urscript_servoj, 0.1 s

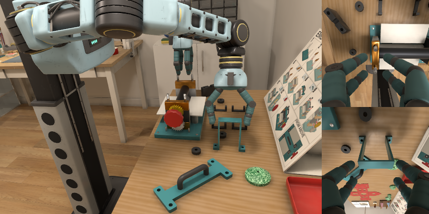R joints 100 17 -119 71 -86 87 -129, 554 -180 912, 0 -38 -93, 100 0 0, 72, tips 18 -44 131, 19 45 131, -19 44 131, -19 -44 131. L joints 87 36 -86 116 -91 93 -10, 393 81 963, 0 0 -100, 0 -100 0, 27, tips 18 21 131, 19 -21 131, -19 -22 131, -19 22 131. Torso joints 692. Base. Camera 546 -757 1257, -26 85 -46, 96 24 -10
servoj([1.7479, 0.2980, -2.0685, 1.2378, -1.5075, 1.5116, -2.2435]) # right
rq_move(90) # right
set_thumb([0.018, -0.044, 0.131]) # right
set_index([0.019, 0.045, 0.131]) # right
set_middle([-0.019, 0.044, 0.131]) # right
set_ring([-0.019, -0.044, 0.131]) # right
servoj([1.5200, 0.6338, -1.5056, 2.0281, -1.5942, 1.6176, -0.1782]) # left
rq_move(194) # left
set_thumb([0.018, 0.021, 0.131]) # left
set_index([0.019, -0.021, 0.131]) # left
set_middle([-0.019, -0.022, 0.131]) # left
set_ring([-0.019, 0.022, 0.131]) # left
set_torso([0.692])
set_base([0.000, 0.000, 0.0000])

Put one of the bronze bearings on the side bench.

servoj([1.8128, 0.3429, -2.0387, 1.3323, -1.4711, 1.5465, -2.0868]) # right
rq_move(141) # right
set_thumb([0.018, -0.032, 0.131]) # right
set_index([0.019, 0.032, 0.131]) # right
set_middle([-0.019, 0.031, 0.131]) # right
set_ring([-0.019, -0.032, 0.131]) # right
servoj([1.4762, 0.6310, -1.5759, 2.0185, -1.6657, 1.5500, -0.1822]) # left
rq_move(193) # left
set_thumb([0.018, 0.022, 0.131]) # left
set_index([0.019, -0.022, 0.131]) # left
set_torso([0.694])
set_base([0.000, 0.000, 0.0003])
